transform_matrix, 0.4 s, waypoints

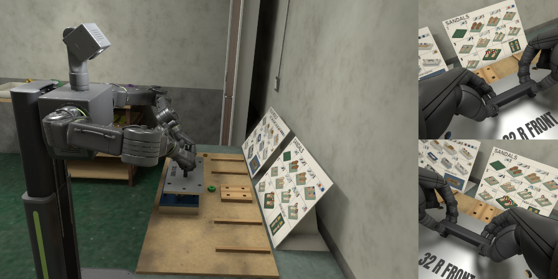R 443 3 164, 0 42 -91, 100 0 0, 11, tips 13 28 104, 19 51 105, 5 51 105, -9 35 47, -18 35 43. L 442 83 164, 1 -43 -90, -100 0 0, 11, tips 13 -27 105, 20 -51 106, 5 -51 106, -9 -35 47, -18 -35 43. Base. Camera 486 -1098 714, 4 93 -36, 100 -2 6
right matrix: 0.001 1.000 -0.001 0.443 0.909 -0.001 0.418 0.003 0.418 -0.001 -0.909 0.164; gripper: 0.011; thumb: 0.013 0.028 0.104; index: 0.019 0.051 0.105; middle: 0.005 0.051 0.105; ring: -0.009 0.035 0.047; little: -0.018 0.035 0.043
left matrix: 0.002 -1.000 0.006 0.442 -0.902 -0.004 -0.431 0.083 0.431 -0.005 -0.902 0.164; gripper: 0.011; thumb: 0.013 -0.027 0.105; index: 0.020 -0.051 0.106; middle: 0.005 -0.051 0.106; ring: -0.009 -0.035 0.047; little: -0.018 -0.035 0.043
base: 0.000 0.000 0.000

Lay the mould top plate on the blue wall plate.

right matrix: -0.001 1.000 -0.004 0.423 0.907 0.002 0.422 0.025 0.422 -0.003 -0.907 0.162; gripper: 0.000; thumb: 0.015 0.048 0.095; index: 0.018 0.040 0.101; middle: 0.005 0.040 0.101
left matrix: 0.000 -1.000 0.000 0.423 -0.904 0.000 -0.426 0.106 0.426 0.000 -0.904 0.162; gripper: 0.000; thumb: 0.016 -0.051 0.095; index: 0.018 -0.037 0.101; middle: 0.004 -0.039 0.100; ring: -0.009 -0.036 0.047
